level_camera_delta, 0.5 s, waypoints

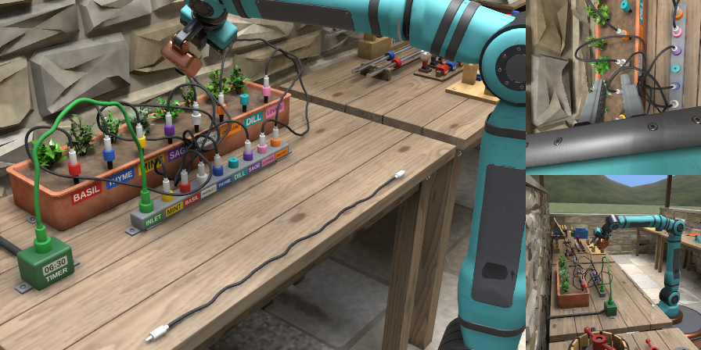R -114 404 1358, -10 71 70, 78 49 -38, 22. Camera 1527, 0 46 89, 100 -1 0

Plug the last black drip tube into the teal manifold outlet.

R624484507493552551500
